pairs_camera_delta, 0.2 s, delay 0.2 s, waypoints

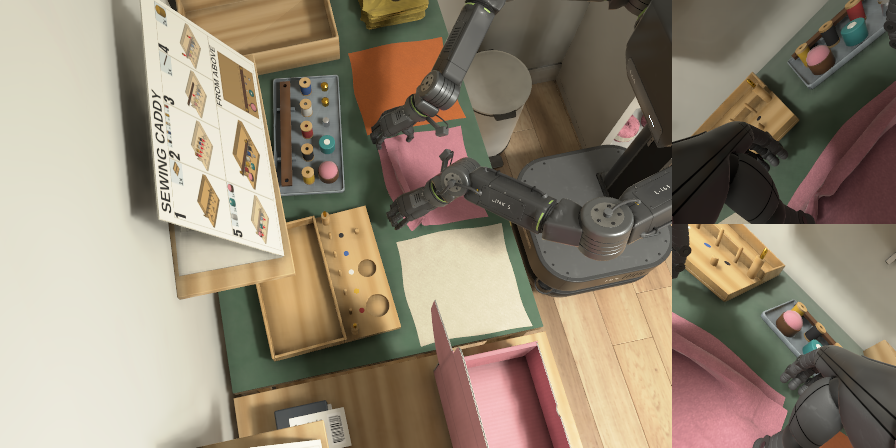R 140 -199 1592, 4 36 93, -98 19 -3, 60, tips 12 3 104, 18 75 105, 3 76 105, -10 76 103, -23 77 91. L 170 -28 1525, 5 36 93, 98 -19 2, 60, tips 12 -3 105, 17 -75 106, 3 -76 105, -11 -76 103, -24 -77 91. Base. Camera 1458, -4 -36 -93

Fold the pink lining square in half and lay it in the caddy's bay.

R: position x=+1 y=-1 z=+2 rotation rx=+0.0 ry=+0.1 rz=-0.6 grip=-11 thumb thumb_x=+0 thumb_y=+6 thumb_z=+0 index index_x=+0 index_y=-4 index_z=+0 middle middle_x=+0 middle_y=-5 middle_z=+0 ring ring_x=+0 ring_y=-4 ring_z=+0 little little_x=+0 little_y=-5 little_z=+1 | L: position x=+6 y=-5 z=+2 rotation rx=+0.0 ry=+0.3 rz=-0.1 grip=-20 thumb thumb_x=+0 thumb_y=-11 thumb_z=+0 index index_x=+0 index_y=+10 index_z=+0 middle middle_x=+0 middle_y=+11 middle_z=+0 ring ring_x=+0 ring_y=+10 ring_z=+0 little little_x=+0 little_y=+8 little_z=+1 | base forward=+0 left=+0 turn_left=+0.0
